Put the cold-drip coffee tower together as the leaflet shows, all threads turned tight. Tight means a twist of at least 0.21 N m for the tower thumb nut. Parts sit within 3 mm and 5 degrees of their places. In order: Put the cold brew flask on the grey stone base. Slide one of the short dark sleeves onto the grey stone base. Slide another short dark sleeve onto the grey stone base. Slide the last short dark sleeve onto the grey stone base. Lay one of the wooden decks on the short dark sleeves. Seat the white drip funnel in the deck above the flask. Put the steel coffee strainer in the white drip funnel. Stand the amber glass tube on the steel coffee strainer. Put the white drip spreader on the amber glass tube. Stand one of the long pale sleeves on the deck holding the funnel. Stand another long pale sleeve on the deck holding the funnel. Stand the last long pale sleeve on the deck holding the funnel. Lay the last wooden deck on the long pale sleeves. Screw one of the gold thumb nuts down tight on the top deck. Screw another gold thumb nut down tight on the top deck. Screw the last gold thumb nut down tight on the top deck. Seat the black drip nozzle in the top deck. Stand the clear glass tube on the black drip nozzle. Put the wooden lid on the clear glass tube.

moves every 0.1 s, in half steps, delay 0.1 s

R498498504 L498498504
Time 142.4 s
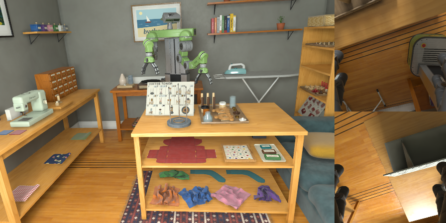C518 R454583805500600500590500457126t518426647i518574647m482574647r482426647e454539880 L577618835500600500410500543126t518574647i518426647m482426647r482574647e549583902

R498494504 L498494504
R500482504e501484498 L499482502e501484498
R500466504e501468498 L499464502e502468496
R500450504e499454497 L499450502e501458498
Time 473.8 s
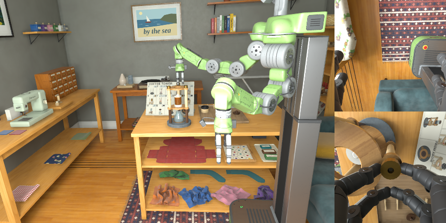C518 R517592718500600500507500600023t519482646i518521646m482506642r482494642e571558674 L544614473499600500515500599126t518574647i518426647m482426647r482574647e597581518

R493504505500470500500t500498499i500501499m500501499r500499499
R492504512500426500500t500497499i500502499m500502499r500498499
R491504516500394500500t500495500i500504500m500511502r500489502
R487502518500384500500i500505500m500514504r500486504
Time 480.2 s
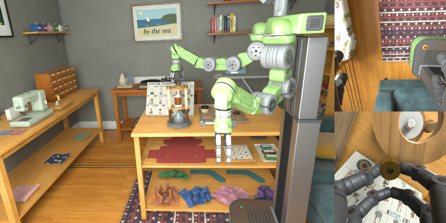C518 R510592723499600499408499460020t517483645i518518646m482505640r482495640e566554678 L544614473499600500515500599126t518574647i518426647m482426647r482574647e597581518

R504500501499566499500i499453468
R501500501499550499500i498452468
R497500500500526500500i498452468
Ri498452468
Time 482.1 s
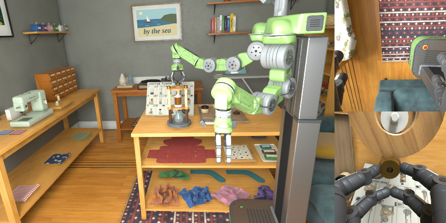C518 R512591723500600500400500497026t517480646i518521647m482506641r482493641e567556678 L544614473499600500515500599126t518574647i518426647m482426647r482574647e597581518

R494502500t500494500i500505500m500510502r500491502
R492486501t501487501i500512500m500519504r500481504
R498468506t501483501i500516500m500526505r500474505
R519460527t501482501i500518500m500527504r500473504
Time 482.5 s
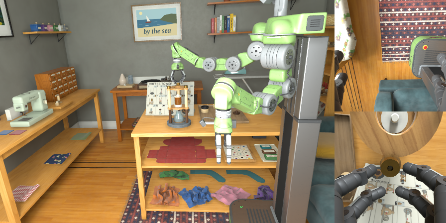C518 R512589723500600500400500498042t517471646i518528647m482519644r482481644e567555678 L544614473499600500515500599126t518574647i518426647m482426647r482574647e597581518

R544468550500498500500t501487500i500513500m500521502r500480502
R568494563500494500500t501493500i500508500r500488501
R580520560500492500500m500506500r500494500
R585542554499490499500
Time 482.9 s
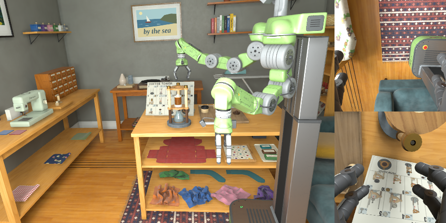C518 R523584733499600500400499495072t518456647i518543647m482543647r482458647e572550682 L545614473499600500515500599126t518574647i518426647m482426647r482574647e597581518

R582552546500488497500
R580562539501488499500m500501500r500499500
R579568535501488499500
R577572534500488497500
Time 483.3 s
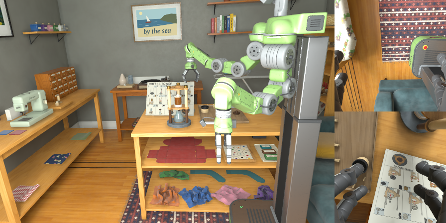C518 R541595742499600500401499487073t519455647i518544646m482544647r482456647e583558685 L544614473499600500515500599126t518574647i518426647m482426647r482574647e597581518

R573576535500488497500
R569582534500488500500
R567586533500488500500
R561586533501488499500
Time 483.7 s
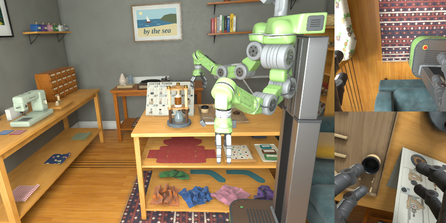C518 R557610749500600500402499478073t519455647i518544646m482544647r482456647e592570687 L545614473499600500515500599126t518574647i518426647m482426647r482574647e597581518

R553590534501488499500
R543594538501490499500
R535594542501492501500
R521590543501494501500
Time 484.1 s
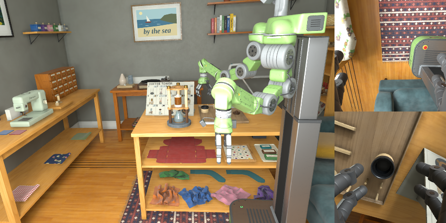C518 R568629757501600499404500471073t519455647i518544646m482544647r482456647e599579688 L545614473499600500515500599126t518574647i518426647m482426647r482574647e597581518

R507582538
R497568527
R493552517
R493528507
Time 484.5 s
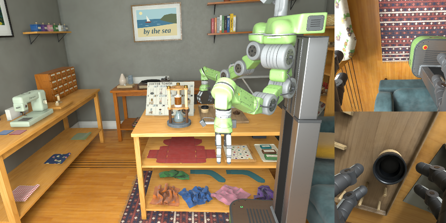C518 R570644764500600499405500469073t519455647i518544646m482544647r482456647e600578693 L545614473499600500515500599126t518574647i518426647m482426647r482574647e597581518

hold
R496502499
hold
R497506500e507482504
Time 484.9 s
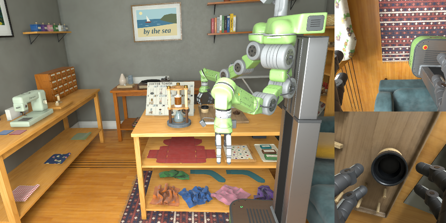C518 R570646764500600500405500469073t519455647i518544646m482544647r482456647e600578694 L545614473499600500515500599126t518574647i518426647m482426647r482574647e597581518

R497524500501498499500e509482505
R497542500
R499552499500498500500
R497540500501498501500
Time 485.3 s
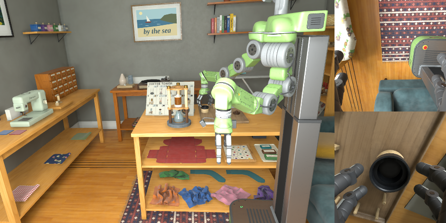C518 R570652764500600500405500468073t519455647i518544646m482544647r482456647e599575695 L545614473499600500515500599126t518574647i518426647m482426647r482574647e597581518

R499524499
hold
hold
R497502500
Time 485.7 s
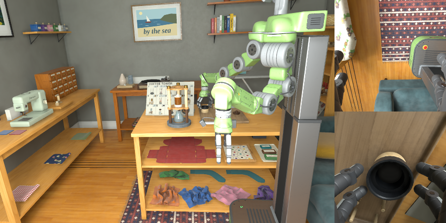C518 R570656764500600500406500467073t519455647i518544646m482544647r482456647e599574696 L545614473499600500515500599126t518574647i518426647m482426647r482574647e597581518

hold
hold
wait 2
R500504500
hold
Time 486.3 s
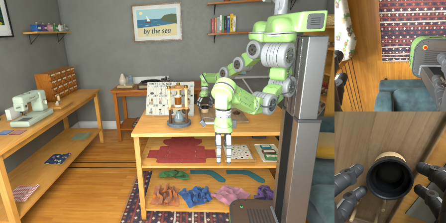C518 R570656764500600500406500467073t519455647i518544646m482544647r482456647e599574696 L545614473499600500515500599126t518574647i518426647m482426647r482574647e597581518

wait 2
Rt500503500i500497500m500497500r500503500
Rt500509500i500491500m500491500r500509500
Rt500512500i500488500m500488500r500512500
Rt500512500i500488500m500488500r500512500
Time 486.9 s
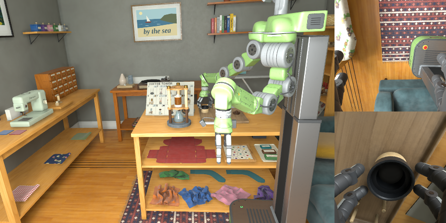C518 R570656764500600500406500467067t519458647i518541646m482542647r482458647e599574696 L544614473499600500515500599126t518574647i518426647m482426647r482574647e597581518

Rt500503499i500495499m500495499r500505499
Rt500509498i500485497m500485497r500515497
Rt500518495i500472492m500473492r500527492
Rt500523493i500467489m500468489r500533489
R497498500i500468490m500469490
R497484500
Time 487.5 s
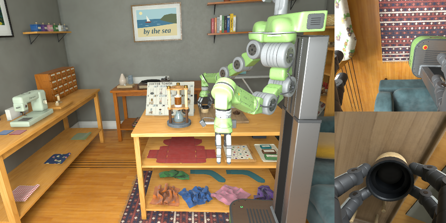C518 R570656764500600500406500467051t519467646i518533646m482533646r482467646e599574696 L544614473499600500515500599126t518574647i518426647m482426647r482574647e597581518

R497468500t499521494
R499452499r500531490
R498436496
R494416486
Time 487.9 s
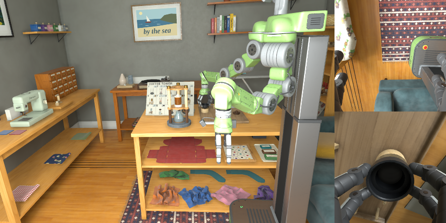C518 R570650765500600501406500467050t519467646i518533646m482533646r482467646e600576694 L544614473499600500515500599126t518574647i518426647m482426647r482574647e597581518

R486402474
R472400459
R457402452
R449404452499498499500
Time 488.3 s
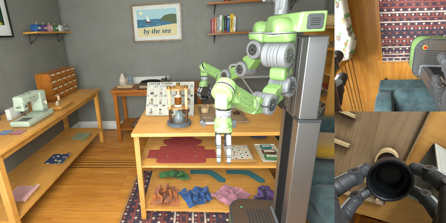C518 R568631760499600501406500467050t519467646i518533646m482533646r482467646e600578690 L545614473499600500515501599126t518574647i518426647m482426647r482574647e597581518

R443406455
R441408455497496497500
R439408454
R437412450497496500500
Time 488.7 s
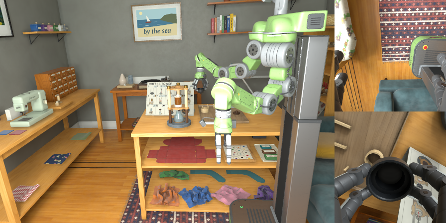C518 R558611751500600501406500466050t519467646i518533646m482533646r482467646e594572687 L544614473499600500515500599126t518574647i518426647m482426647r482574647e597581518

R434416447497496500500
R431420442499496499500
R430426438499496499500
R426432432499496499500
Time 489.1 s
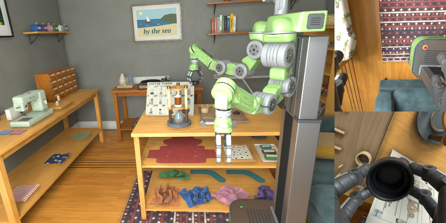C518 R546594740500600501407500463050t519467646i518533646m482533646r482467646e588560683 L545614473499600500515501599126t518574647i518426647m482426647r482574647e597581518

R425440428499496499500
R423450424
R423460421500496500500
R421472417e482450460 Le513498509
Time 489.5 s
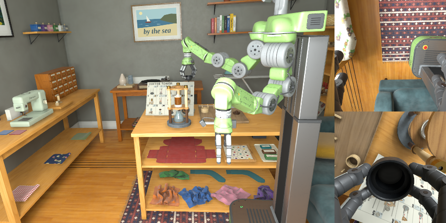C518 R531581726500600501408500461050t519467646i518533646m482533646r482467646e581547676 L544614473499600500515500599126t518574647i518426647m482426647r482574647e597581518

R421486414499498501500
R428502418497498500500
R439518427
R456528447
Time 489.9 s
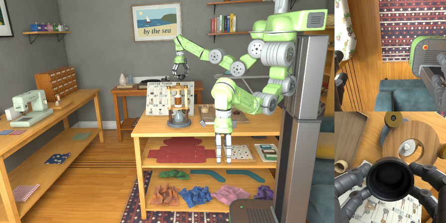C518 R516577708500600500409500459050t519467646i518533646m482533646r482467646e574541667 L545614473499600500515500599126t518574647i518426647m482426647r482574647e597581518

R473534468
R485522487
R493510496
hold
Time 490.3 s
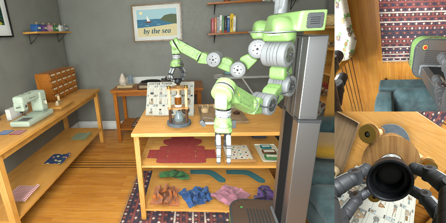C518 R510582701500600500409500459050t519467646i518533646m482533646r482467646e570545664 L544614473499600500515500599126t518574647i518426647m482426647r482574647e597581518

hold
R494502500
hold
R494506500
R494510500
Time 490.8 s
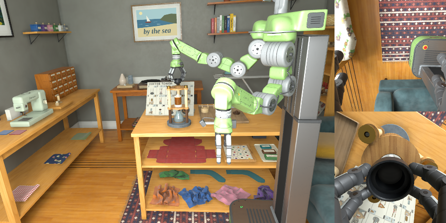C518 R510582701500600500409500459050t519467646i518533646m482533646r482467646e571546664 L544614473499600500515500599126t518574647i518426647m482426647r482574647e597581518

R493514499
R493514499
R493516499e514502499 Le512498508
R494516500e517502499
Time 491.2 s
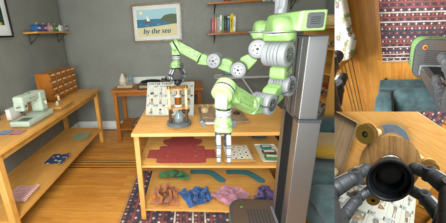C518 R510584701500600500409500459050t519467646i518533646m482533646r482467646e570547664 L545614473499600500515500599126t518574647i518426647m482426647r482574647e597581518

R494514500e516504500
R496514499e516508500
R496514499e514508499
R494516500e514508499
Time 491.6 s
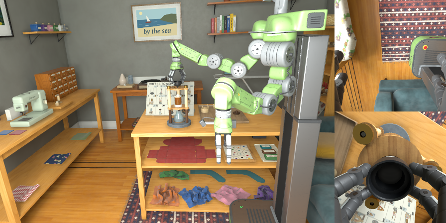C518 R510586701500600500409500459050t519467646i518533646m482533646r482467646e571548664 L544614473499600500515500599126t518574647i518426647m482426647r482574647e597581518

R494516500e513508501
R494514500e513508501
R496514499i501469489m501470490r501531490e514508499
R496514499i501469489m501470490r501531490e514508499
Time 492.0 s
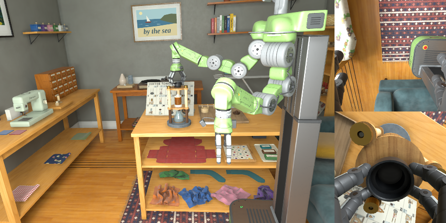C518 R510589701500600500409500459050t519467646i518533646m482533646r482467646e571550664 L544614473499600500515500599126t518574647i518426647m482426647r482574647e597581518

R496514499i501469489m501470490r501531490e514508499
R494514500i501469490m501470491r501531490e513506501
R494516500i501469490m501470491r501531490e514506499
R494516500i501469490m501470491r501531490e514506499
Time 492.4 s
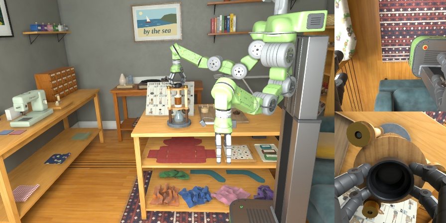C518 R510591701500600500409500459050t519467646i518533646m482533646r482467646e571552664 L544614473499600500515500599126t518574647i518426647m482426647r482574647e597581518

R496514499i501469490m501470491r501531490e514504499
Ri501469490m501470490r501531490
R496510499500500500500i501469489m501470490r501531490
Ri501469489m501470490r501531490
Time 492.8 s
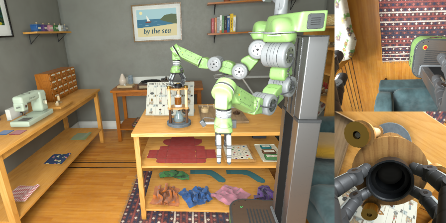C518 R510592701500600500409500459050t519467646i518533646m482533646r482467646e571552663 L545614473499600500515500599126t518574647i518426647m482426647r482574647e597581518

R494504500i501469490m501470491r501531491
Ri501469490m501470491r501531491
Ri502469489m502470490r502531490
Ri502469489m502470490r502531490
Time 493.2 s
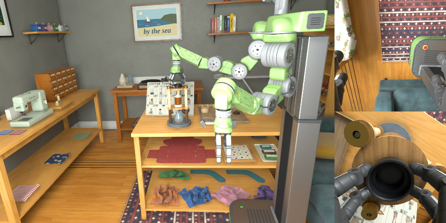C518 R510592701500600500409500459050t519467646i518533646m482533646r482467646e571552664 L544614473499600500515500599126t518574647i518426647m482426647r482574647e597581518

R496504499i502469489m502470490r502531490
Ri502469489m502470490r502531490
Rt499515496i501477494m501478494r501522494
Rt500504499i500493499m500493499r500507499
Rt500499500i500501500m500501500r500499500
Rt500499500i500501500m500501500r500499500
Rt500499500i500501500m500501500r500499500
Rt500498500i500502500m500502500r500498500
R496500499t500494500i500506500m500506500r500494500
R496482499t499492500i500508500m500508500r500491500
R502464504t499494501r500493501
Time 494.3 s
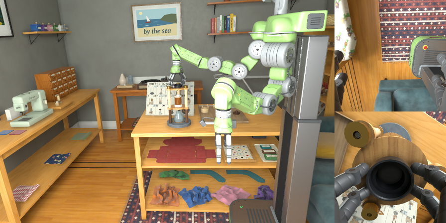C518 R510592701500600500409500459059t519463646i518537646m482537646r482463646e572552663 L544614473499600500515500599126t518574647i518426647m482426647r482574647e597581518

R523454523t499498501i500503501m500503501r500497501
R552460541
R573476557r500501500
R585494564i500499500
